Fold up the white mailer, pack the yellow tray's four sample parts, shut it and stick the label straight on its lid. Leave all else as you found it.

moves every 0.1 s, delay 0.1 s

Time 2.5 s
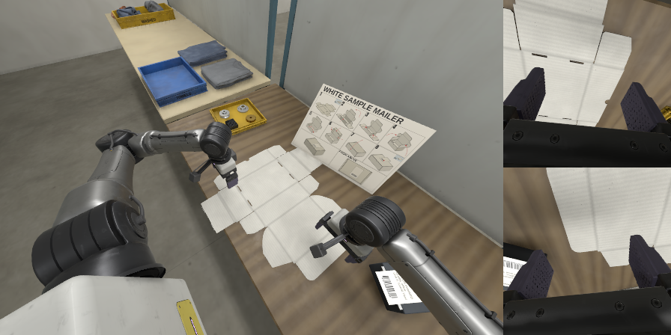C556 R561627272500600500442500581094e597589199 L478631328500600500442500581094e399603335 E554556

hold
B500503500
B500509501
B501518502
B501528504
B501537505
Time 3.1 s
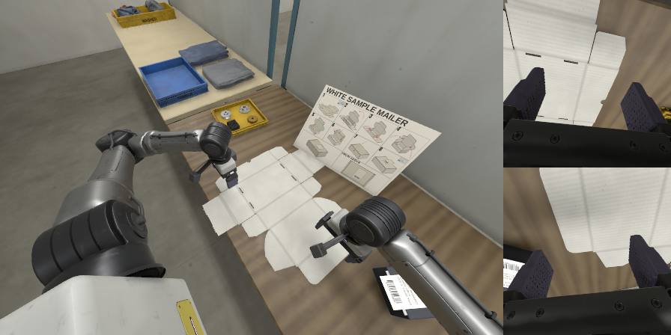C556 R561628280500600500441500581094e598589208 L478631336500600500441500581094e398603343 E554556

B502545506
B502552506
B503557507
B504562507
B503566508
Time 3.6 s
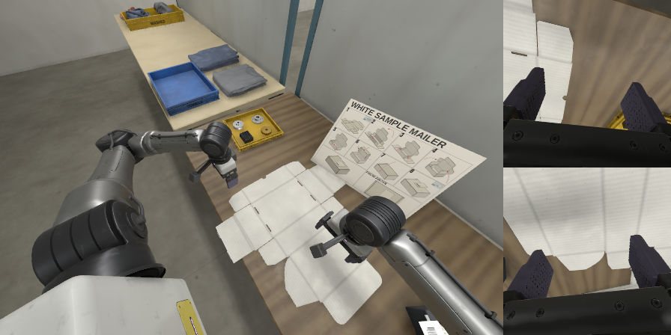C556 R556628281500600500442500581094e592590208 L473632337500600500442500581094e393604344 E554556

B504568508
B505569509
B505569509
B506568508
B506565508
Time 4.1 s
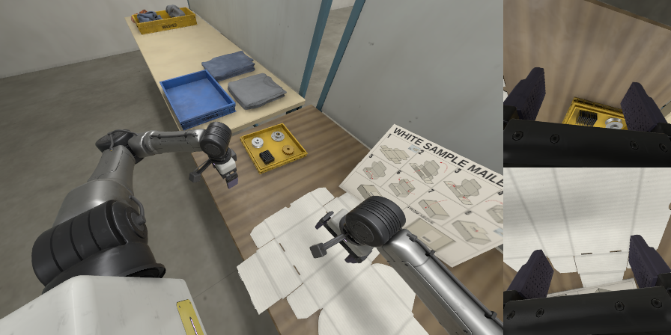C556 R555624281500600500441500581094e592585208 L472627337500600500441500581094e393599344 E554556

B506560508
B506555507
B505550506
B504543505
B504534504
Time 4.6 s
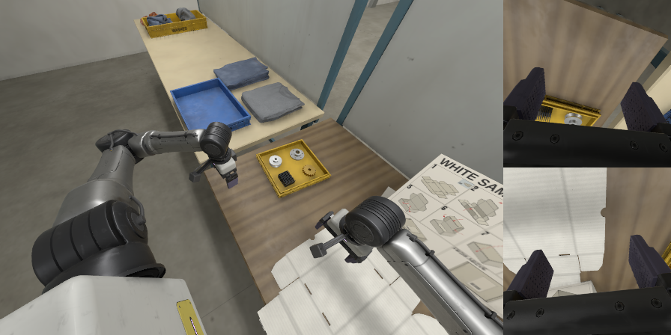C555 R559631281500600500442500581094e596593208 L476635337500600500442500581094e397607344 E554556

B504525503
B502517502
hold
hold
hold
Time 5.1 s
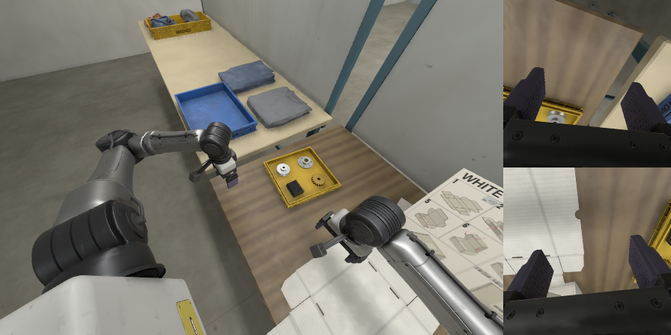C556 R561632274500600500442500581094e598593201 L478635330500600500442500581094e399607337 E554556

hold
hold
hold
hold
hold
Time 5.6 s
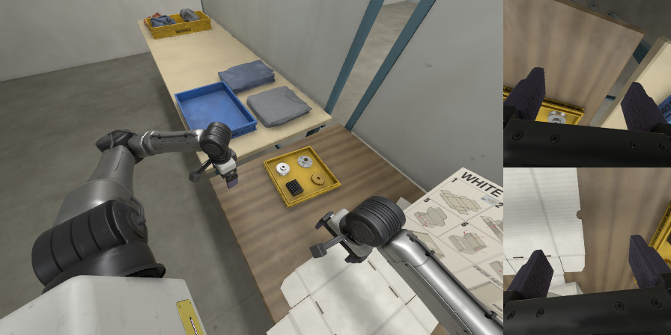C556 R561631274500600500442500581094e598593201 L478635330500600500442500581094e399607337 E554556

E495501
E476504
E446509
E412515
E383521
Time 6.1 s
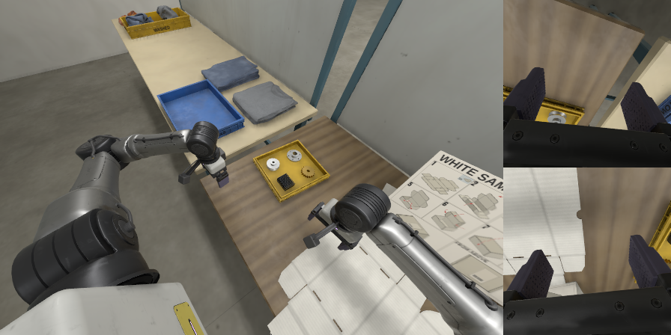C557 R553628279500600500435500576094e596590210 L466632328500600500435500576094e387604329 E544558

E365524
E361524
E371522
E394519
E427513
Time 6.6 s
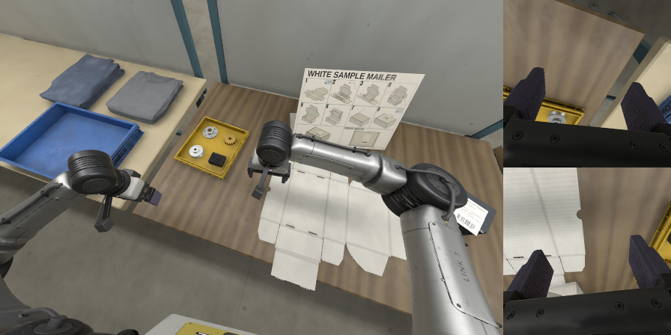C563 R512628306500600500402500518094e589590279 L414632289500600500402500518094e352604239 E504565

hold
hold
hold
hold
hold
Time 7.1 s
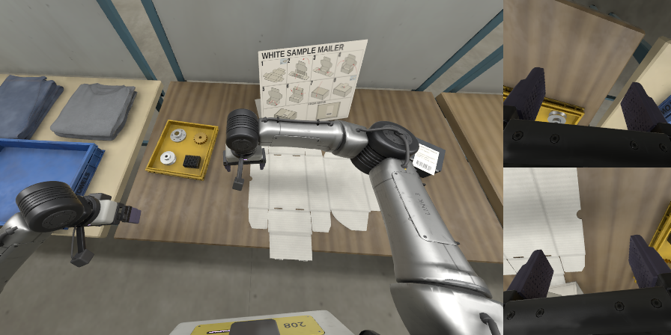C566 R493627308500600500400500493094e574588301 L401630267500600500400500493094e353602203 E496566

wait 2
R510502509500501500489 L514502515502500498489
R519505518 L528504530505500495500
R527506524500501499477 L538504540507501494478e514522543
R529506526500501499500 L541504542507501493500e512509546
R528508526500502499474 L541504544507501493482e519514547
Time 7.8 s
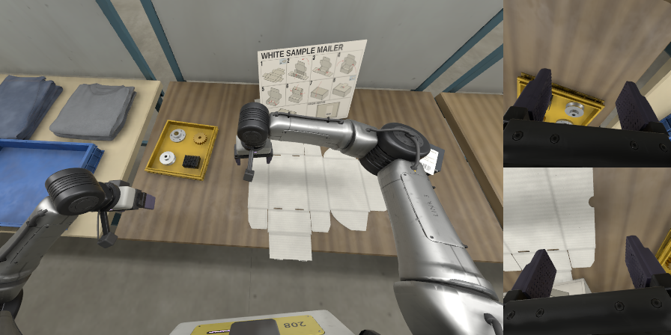C566 R503629317501600500400501495077e581588299 L416632282508599508401509494072e359611221 E496566

R529508527 L542505546508501493500
R531507528500502499481 L544505546508501492487
R531507527 L545505545508500492500
R529507527501502500486 L544505546508500492487
R529508527501502499500 L543505546508501492500
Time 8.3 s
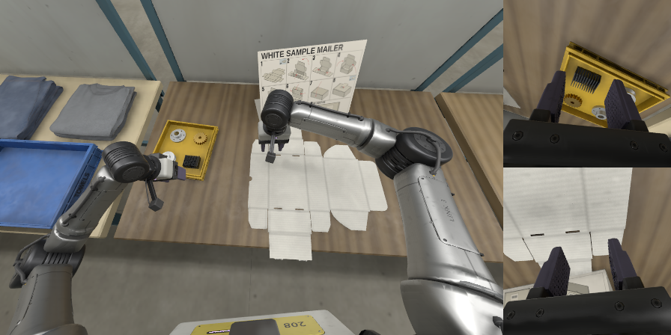C566 R520630332502600500400502498040e593585297 L441632307522595522403523497041e379621244 E496566

R530508527500502499486 L543505546508501492487
R530508527500502499500 L543505546508500492500
R530507527501502499487 L543505546508500492487
R530507527 L543505545508500493500
R530508528500501499490e504497499 L543505545508500493489
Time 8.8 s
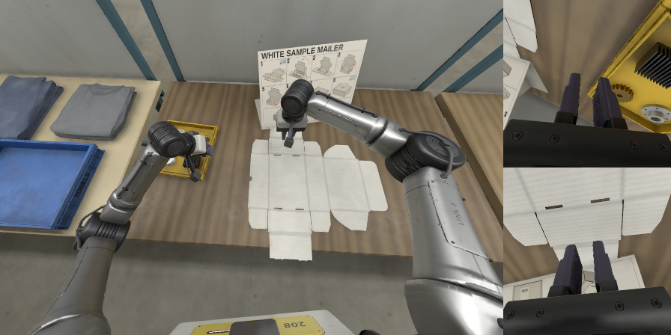C566 R537634347504600500400504501015e597586295 L465634332535587534407536503018e400626260 E496566

R530509527500502499500e502497500 L543505546509501492500
R528511526500502500493 L542506546508501492491
R527516525 L541509545507500493500
R525520524501501499500 L540515543506500494500
R524524522 L539521542505500496500
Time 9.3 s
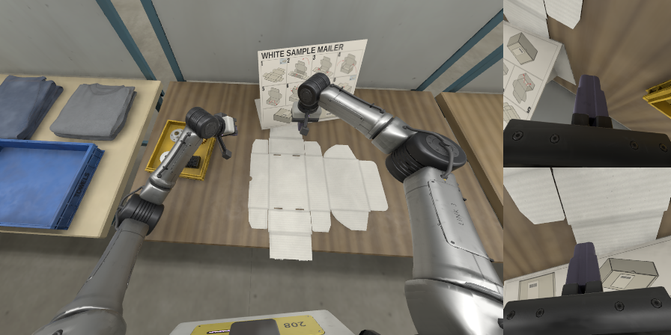C566 R550645361505600499400505504000e594590294 L486641356546577544412547510000e420629272 E496566

R523526521 L538525541504500497500
R523527521 L537526541504499496500
R518522517 L530522532503499497500
R509511508 L514512515
R501503502 L502505503
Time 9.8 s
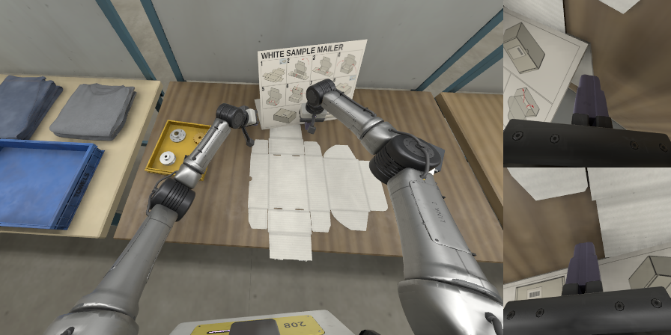C566 R561656370505600500400505504000e588594296 L503651374550573548414550513000e442622280 E496566

hold
hold
hold
R500499500500501500500
R500499500 L499501501
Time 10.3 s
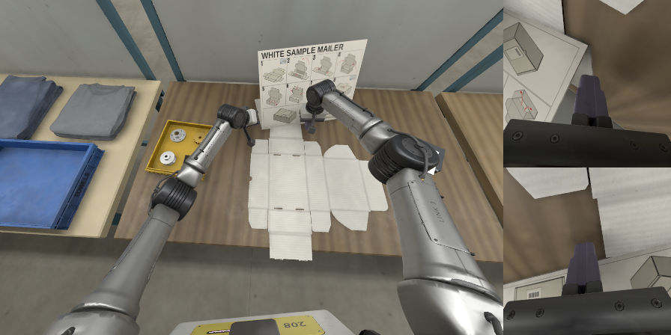C566 R561656370505600500400505505000e588594296 L503652374549573548414550512000e442622280 E496566

hold
R500500501
hold
hold
R498507500 L503507499
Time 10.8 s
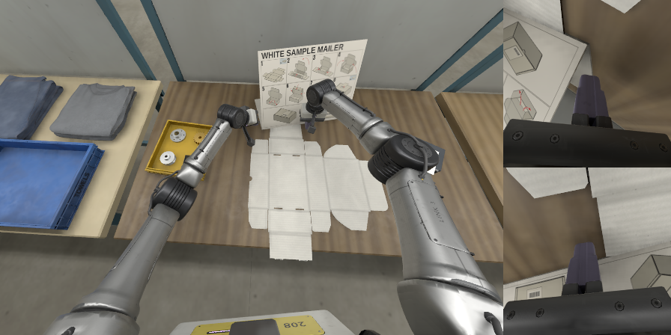C566 R561656370505600500400505505000e588594296 L503652374549573548414550512000e442622280 E496566

R497515500 L506513499
R497519499 L508515500
R498517499 L508513501
R499509500 L506507500
hold
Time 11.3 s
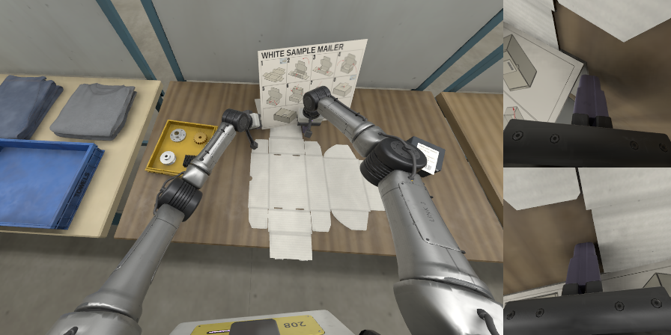C566 R559663370505600500400505505000e585598296 L507658374550572548415550512000e446623279 E496566

R500502500
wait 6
R498502500
R497502500 L500499500
R496502500 L501499500
R495502499 L501500501
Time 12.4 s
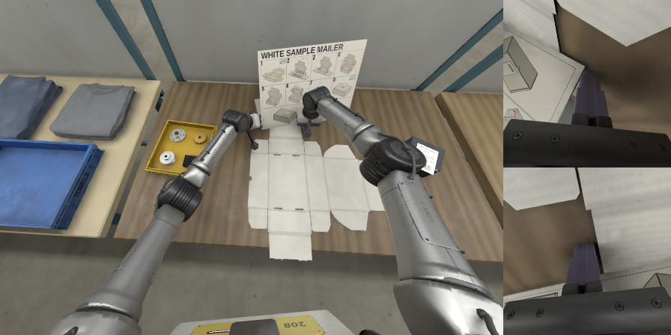C566 R559663370505600500400505505000e584598296 L507658374550573548415550512000e446623279 E496566

R494502499 L501501501
R495502499 L502501501
R495501499 L502501500
R495501499 L503501500
hold
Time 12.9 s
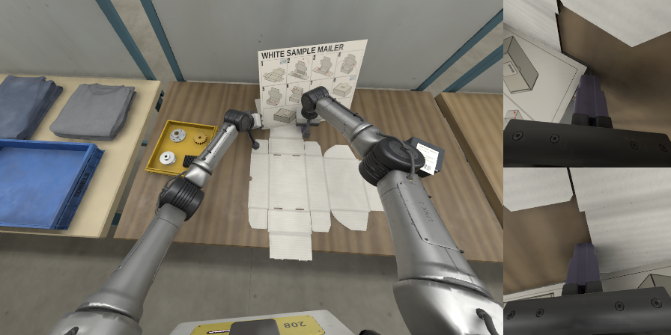C566 R558663370506600500400506505000e584598296 L508658375549573548414550512000e447622280 E496566

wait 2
R495501499
L503501500
R494501498 L504502500
hold
R493501499 L505502499
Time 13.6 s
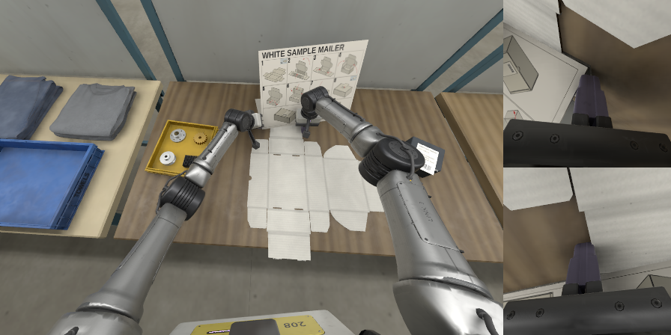C566 R558663370506600500400506505000e584598296 L508658375549573548414550512000e448621280 E496566

L505502499500500499500
hold
hold
hold
hold
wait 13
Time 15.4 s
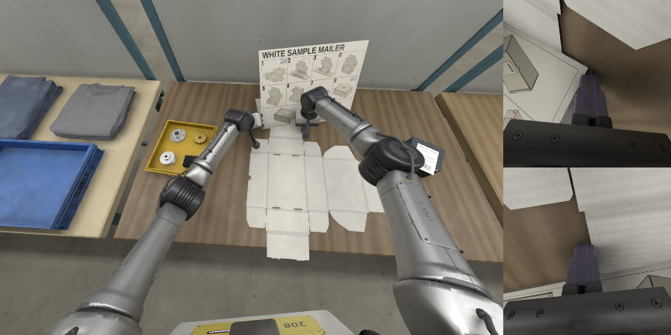C566 R558663370506600500400506505000e584598296 L508658375549572548414550511000e448621280 E496566

hold
hold
hold
hold
hold
hold
hold
hold
R493501499
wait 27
R492501498
L506502499
hold
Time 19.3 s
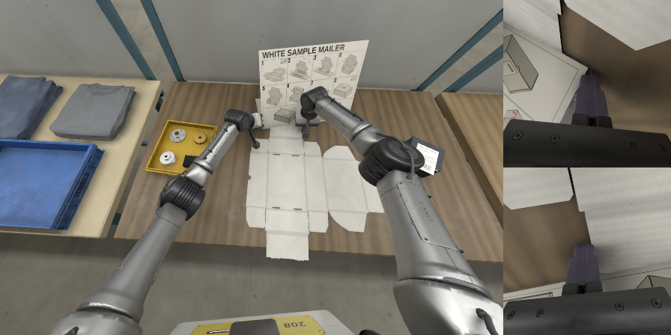C566 R558663370506600500400506505000e584598296 L508658375549572548414550511000e448621280 E496566

R491501499 L507503498
L507503498
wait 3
R490501498
L507503498
hold
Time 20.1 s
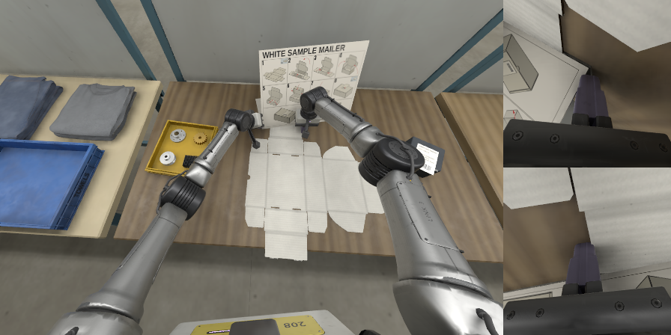C566 R558663370507600500400507506000e584598296 L508658376549572549414550511000e448621280 E496566

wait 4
R489501499
hold
hold
hold
R489501498
hold
hold
hold
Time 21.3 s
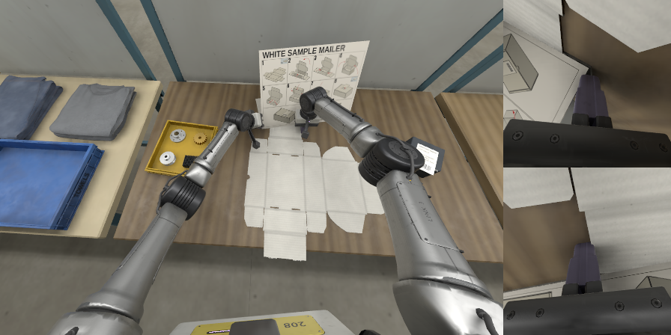C566 R557663370507600500400507506000e584598296 L508658376549573549414550511000e448621280 E496566

hold
hold
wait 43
R489501499
hold
hold
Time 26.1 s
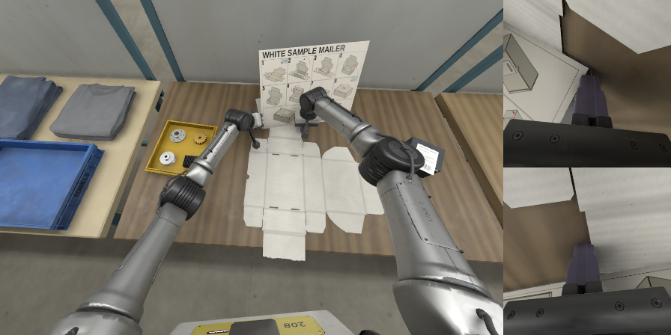C566 R557663370507600500400507506000e584598296 L508658376549572549414550511000e448621280 E496566

hold
hold
hold
hold
hold
hold
hold
hold
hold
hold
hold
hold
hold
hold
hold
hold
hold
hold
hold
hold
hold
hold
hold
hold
L508503497
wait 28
R489501499
hold
hold
hold
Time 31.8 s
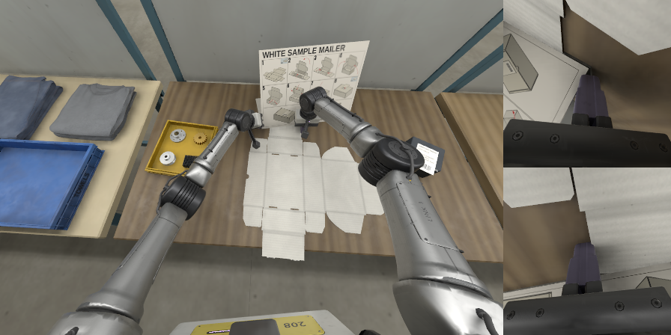C566 R557663369507600500400507506000e584598296 L508659376549573549414550511000e448621280 E496566

hold
hold
hold
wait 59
R489501499
hold
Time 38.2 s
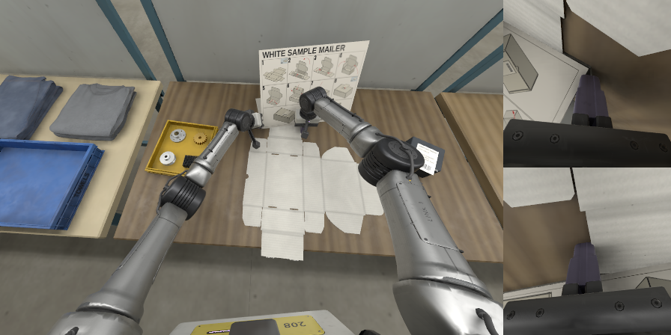C566 R557663369507600500400507506000e584598296 L508659376549573549414550511000e449621280 E496566

hold
hold
hold
hold
hold
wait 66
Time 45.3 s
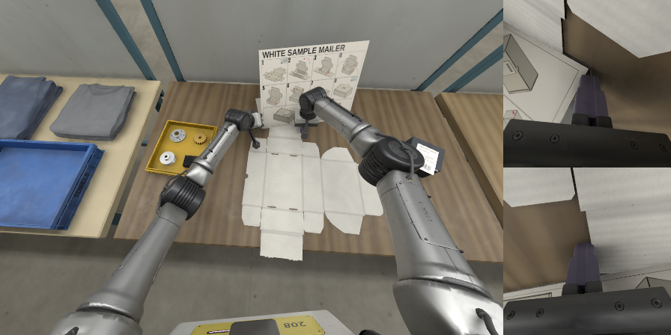C566 R557663369507600500400507506000e584598296 L508659376548573549414550511000e449621280 E496566

hold
hold
hold
hold
hold
hold
hold
hold
hold
hold
hold
hold
hold
R489501499
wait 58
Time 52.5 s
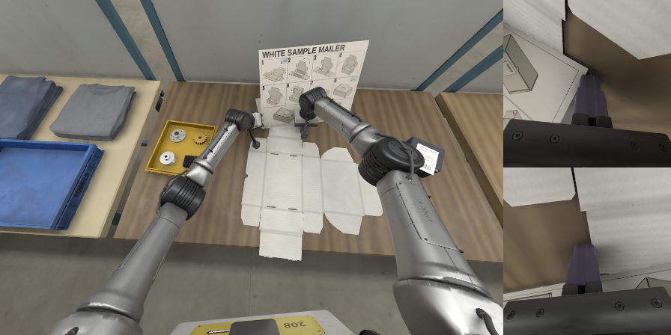C566 R557663369507600500400507506000e584598296 L508659376548573549414550511000e449621280 E496566

hold
hold
hold
hold
hold
hold
hold
hold
hold
hold
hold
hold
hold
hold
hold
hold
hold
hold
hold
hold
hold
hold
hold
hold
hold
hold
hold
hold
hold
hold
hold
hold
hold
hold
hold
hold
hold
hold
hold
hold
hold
R489501499
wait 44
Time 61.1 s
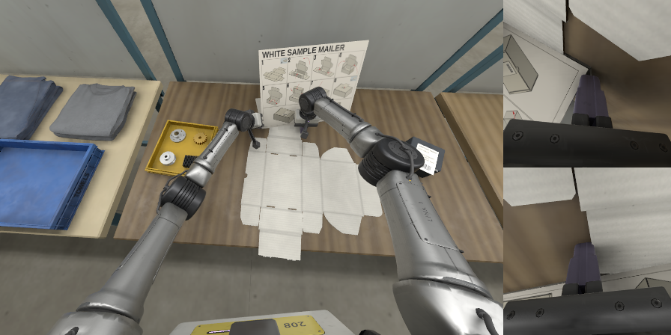C566 R557663369507600500400507506000e584598296 L508659376548573549414550511000e449621280 E496566

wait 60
R489501500
hold
hold
hold
hold
hold
hold
Re497497502
hold
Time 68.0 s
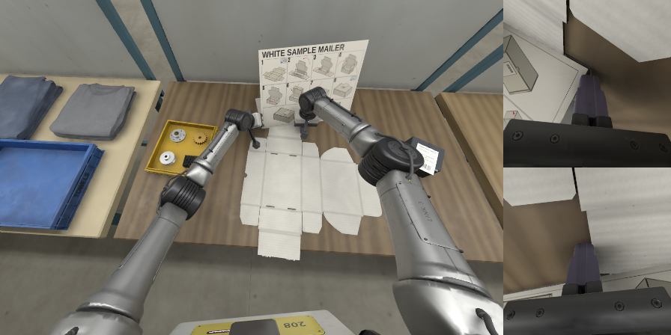C566 R557663369507600500400507506000e583597296 L508659376548573549414550511000e449621280 E496566

hold
R489501499
hold
hold
hold
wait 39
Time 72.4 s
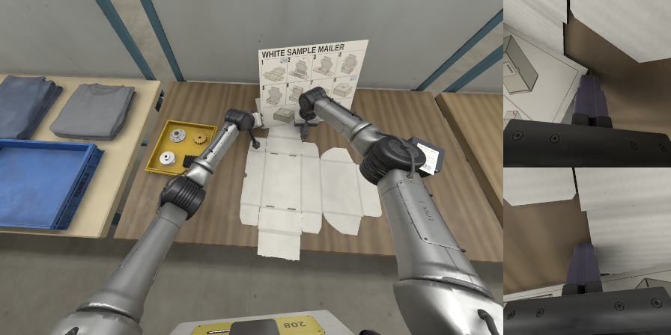C566 R557663369507600500400507506000e584597296 L508659376548573549414550511000e449621280 E496566

hold
hold
hold
hold
hold
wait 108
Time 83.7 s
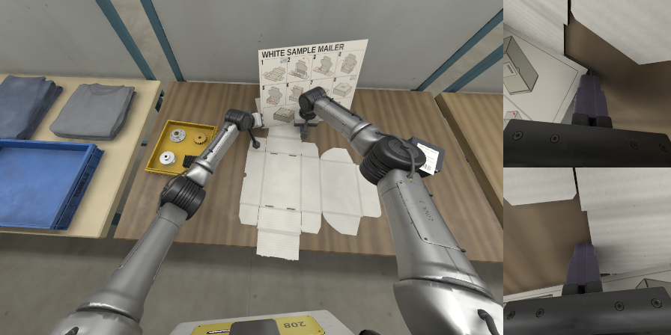C566 R557663369507600500400507506000e584597296 L508659376548573549414550511000e449621280 E496566

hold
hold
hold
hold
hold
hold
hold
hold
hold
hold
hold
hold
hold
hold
R489501499
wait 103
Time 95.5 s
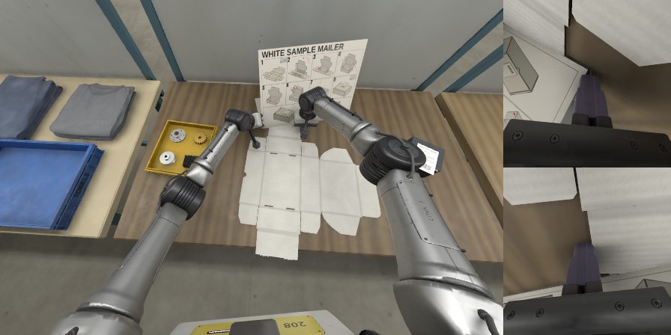C566 R556663369507600500400507506000e584597296 L508659376549573549414550511000e449621280 E496566

hold
hold
hold
hold
hold
hold
hold
hold
hold
hold
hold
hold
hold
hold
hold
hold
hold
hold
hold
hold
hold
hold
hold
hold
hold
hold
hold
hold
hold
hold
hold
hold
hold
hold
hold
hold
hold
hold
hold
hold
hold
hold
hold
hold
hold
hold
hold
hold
R489501499
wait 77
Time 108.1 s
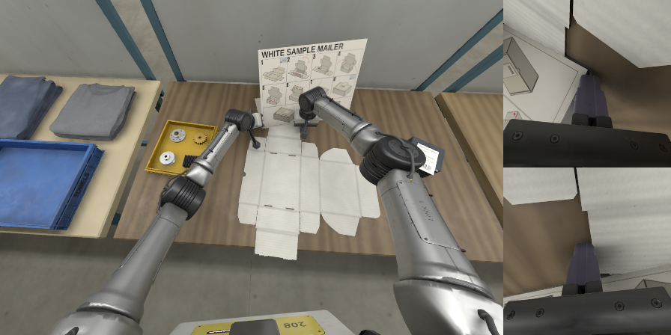C566 R556663369507600500400507507000e583597296 L508659376549573549414550511000e449621280 E496566

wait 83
R489501499
hold
hold
hold
hold
hold
hold
hold
hold
hold
hold
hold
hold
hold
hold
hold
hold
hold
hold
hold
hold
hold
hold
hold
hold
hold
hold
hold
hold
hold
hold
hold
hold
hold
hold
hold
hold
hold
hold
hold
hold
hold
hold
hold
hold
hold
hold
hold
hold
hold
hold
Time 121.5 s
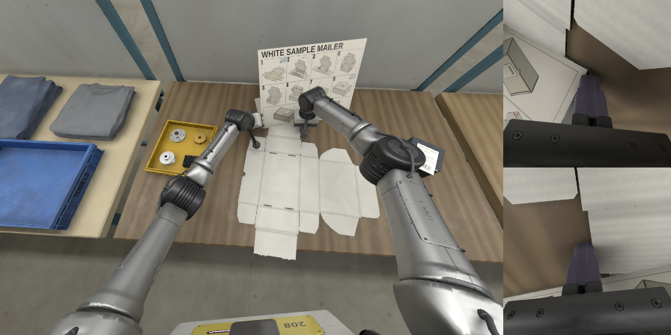C566 R556663369507600500400507507000e583597296 L508659376549573549414550511000e449621280 E496566

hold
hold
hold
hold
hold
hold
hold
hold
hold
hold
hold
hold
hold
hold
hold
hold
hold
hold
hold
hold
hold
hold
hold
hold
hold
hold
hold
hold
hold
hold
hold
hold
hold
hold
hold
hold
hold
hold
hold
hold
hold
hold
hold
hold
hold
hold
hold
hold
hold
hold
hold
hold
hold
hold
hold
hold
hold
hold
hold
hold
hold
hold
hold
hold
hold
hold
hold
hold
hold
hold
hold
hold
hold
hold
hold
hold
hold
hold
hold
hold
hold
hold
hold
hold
R489501499
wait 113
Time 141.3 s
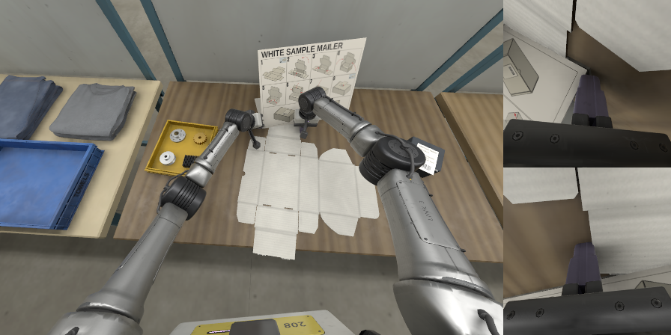C566 R556663369507600500400507507000e583597296 L508659376549573549414550511000e449621280 E496566

hold
hold
hold
hold
hold
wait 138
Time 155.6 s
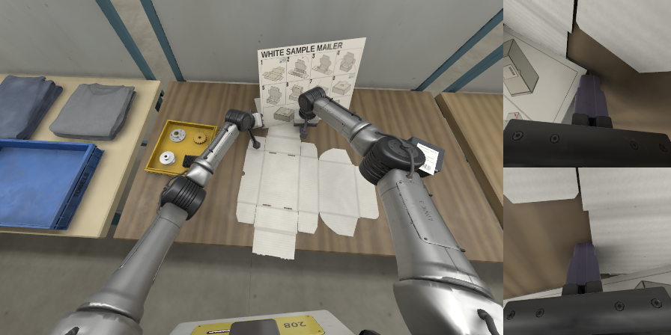C566 R556663369507600500400507507000e583597296 L508659376549573549414550511000e449621280 E496566

hold
hold
hold
hold
hold
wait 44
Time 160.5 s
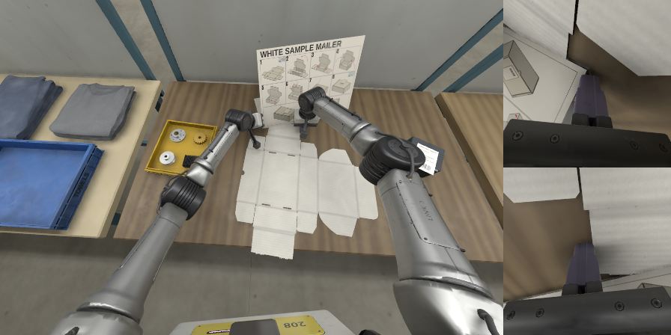C566 R556663369507600500400507507000e583597296 L508659376549572549414550511000e449621280 E496566

hold
hold
hold
hold
hold
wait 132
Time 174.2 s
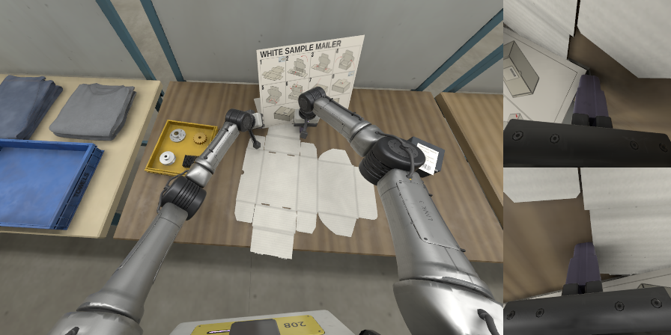C566 R556663369507600500400507507000e583597296 L508659375549572549414550511000e449621280 E496566

hold
hold
hold
hold
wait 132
R489500499
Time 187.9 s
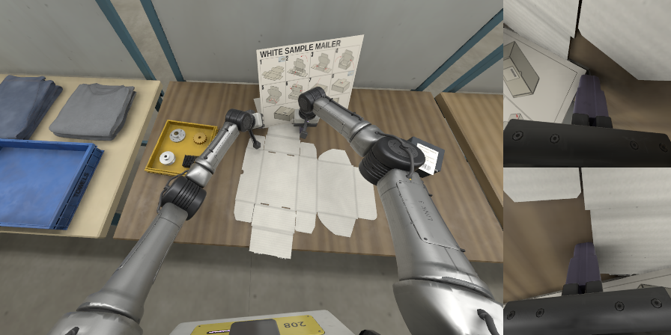C566 R556663369507600500400507507000e583597296 L508659375549572549414550511000e449621280 E496566

hold
hold
hold
hold
hold
R489500498
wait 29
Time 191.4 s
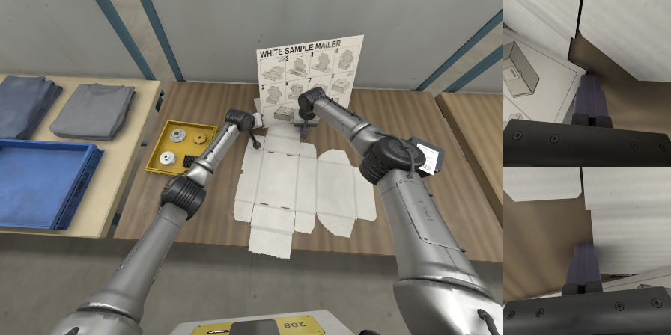C566 R556663369507600500400507507000e583597296 L508659376549572549414550511000e449621280 E496566

hold
hold
hold
R489500498
hold
hold
L505502498
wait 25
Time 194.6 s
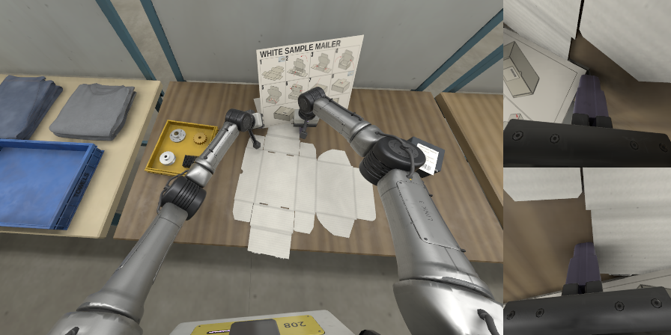C566 R556663369507600500400507507000e583597296 L508659376549572549414550511000e449621280 E496566

hold
hold
hold
hold
hold
hold
hold
hold
hold
hold
hold
hold
hold
hold
hold
hold
R489500498
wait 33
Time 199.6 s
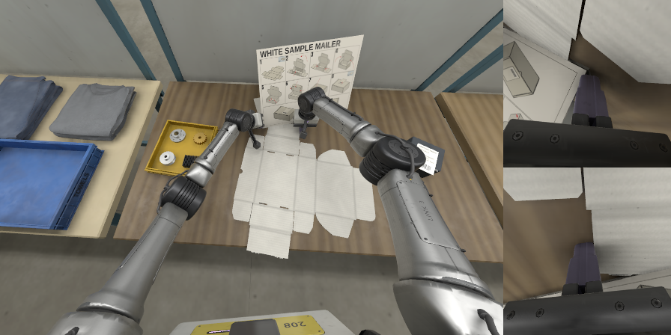C566 R556663369507600500400507507000e583597296 L508659376549572549414550511000e449621280 E496566

hold
hold
hold
hold
hold
hold
hold
R489500497
hold
R490500498
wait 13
R490500498
hold
hold
hold
hold
hold
hold
hold
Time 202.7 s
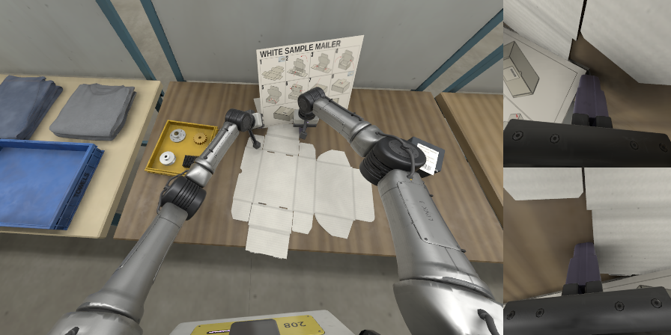C566 R556663369507600500400507507000e584597296 L508659376549572549414550511000e449621280 E496566

hold
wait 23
R489500497
hold
hold
R490500498
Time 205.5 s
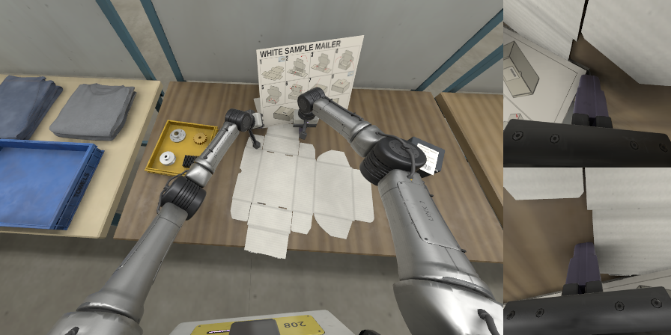C566 R555663369507600500400507507000e584597296 L508659376549573549414550511000e449621280 E496566

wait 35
R489500498
hold
hold
hold
hold
hold
hold
hold
hold
hold
hold
hold
hold
hold
R489500497
hold
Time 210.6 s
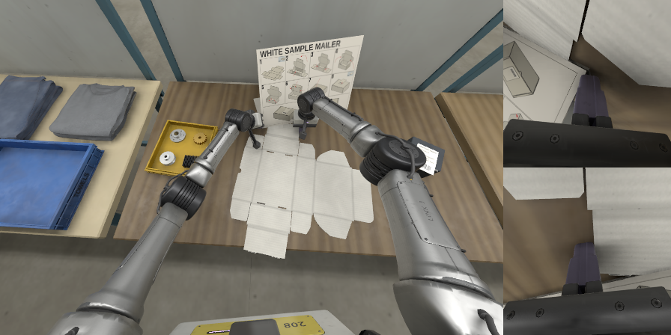C566 R555663368507600500400507507000e584597296 L508659376549573549414550511000e449621280 E496566

hold
R490500498
hold
hold
hold
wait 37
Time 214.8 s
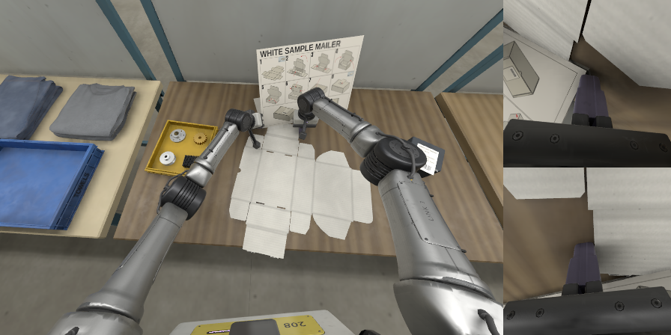C566 R555663368507600500400507507000e584597296 L508659376549572549414550511000e449621280 E496566

hold
hold
hold
hold
hold
hold
hold
R489500497
hold
R490500498
R490500498
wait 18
